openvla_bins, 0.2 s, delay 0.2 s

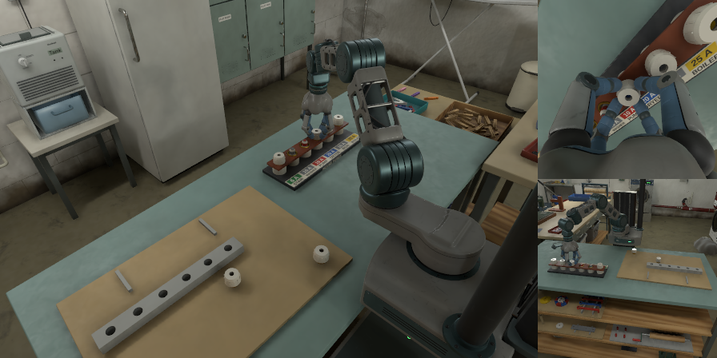R 171 -171 1284, 4 77 64, 70 43 -57, 33, tips 0 -25 157, 28 0 157, 0 27 157, -25 0 157. Base. Camera 771, -4 -77 -64

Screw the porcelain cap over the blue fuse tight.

128 128 128 128 128 128 80 128 123 128 129 128 128 128 129 128 124 128 128 128 128 128
